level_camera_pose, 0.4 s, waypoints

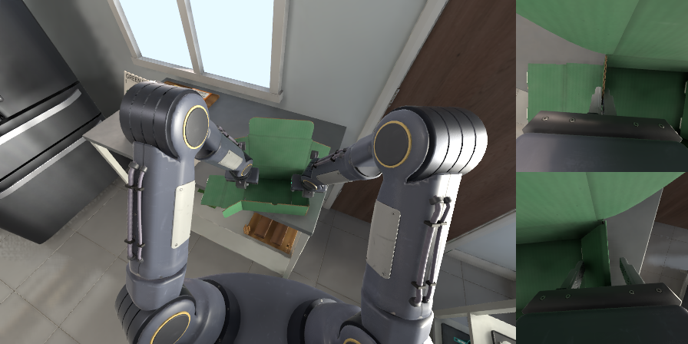R 172 664 437, 4 92 38, 99 0 -11, 65. L -49 660 466, 4 94 34, 99 0 -12, 2. Base. Head 8 52. Camera 705, 0 79 62, 100 0 0
R543666359504592538599500489065 L488665366504594534599500488002 B500500500 E500500

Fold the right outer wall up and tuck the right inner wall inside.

R545668361505591541599500489065 L488666366504595532599500488000
